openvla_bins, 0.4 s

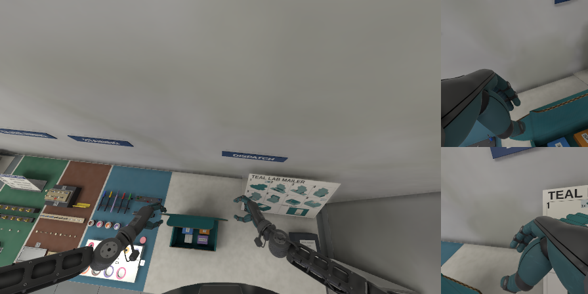R 78 294 720, -70 20 68, 8 -93 36, 54, tips 15 12 124, 24 81 125, 7 81 125, -10 40 66. L -260 305 667, 38 36 85, -9 93 -36, 28, tips 15 -25 124, 23 -68 125, 6 -68 125, -10 -40 66. Base. Head 0 66. Camera 966, 0 -41 -91

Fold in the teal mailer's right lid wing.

128 128 128 128 128 128 144 128 128 128 128 128 128 128 128 128 128 128 128 138 136 148 126 129 130 48 128 123 127 128 131 128 128 132 128 128 128 127 128 128 128 128 128
